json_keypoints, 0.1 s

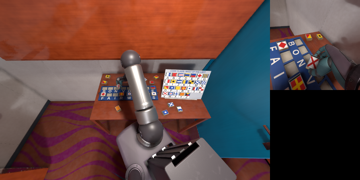R 634 -27 74, -4 32 -95, 99 14 1, 34, tips 15 12 124, 15 78 125, 6 45 63, -10 43 56, -22 42 51. Base. Camera 7 118 833, 52 -29 -81, -48 -88 0
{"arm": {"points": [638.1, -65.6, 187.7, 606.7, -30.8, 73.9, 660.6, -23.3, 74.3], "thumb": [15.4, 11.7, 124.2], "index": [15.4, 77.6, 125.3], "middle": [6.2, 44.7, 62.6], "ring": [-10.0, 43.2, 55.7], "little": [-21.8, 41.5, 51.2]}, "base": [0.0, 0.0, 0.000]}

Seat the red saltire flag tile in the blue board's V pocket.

{"arm": {"points": [643.0, -75.1, 188.7, 610.7, -50.5, 74.1, 646.4, -33.8, 74.4], "thumb": [16.2, 23.9, 123.2], "index": [15.4, 65.6, 123.3], "middle": [6.2, 44.8, 62.6], "ring": [-9.7, 42.7, 55.9], "little": [-21.4, 41.5, 51.2]}}
